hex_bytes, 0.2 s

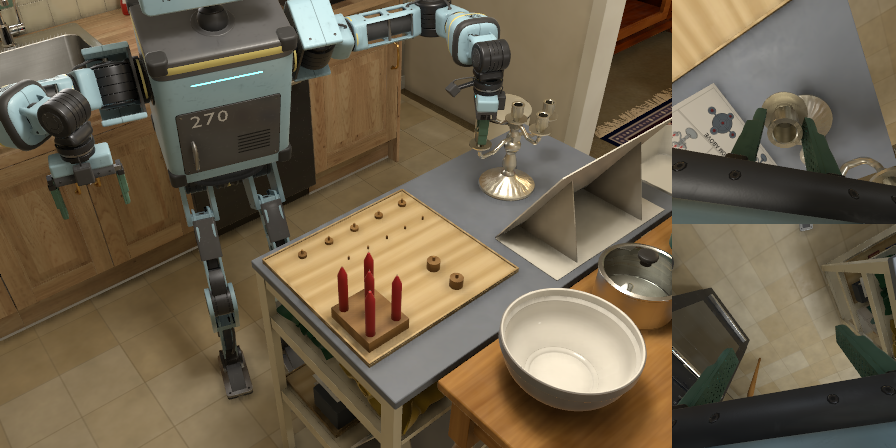R -514 787 1058, 0 100 0, 93 0 37, 110. L 327 873 1413, 0 100 0, 10 0 100, 39. Base. Camera 1077, -2 63 78, 100 4 0

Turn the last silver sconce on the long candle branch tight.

8008008008008008000007FF8018047FA8002B5A44800800800
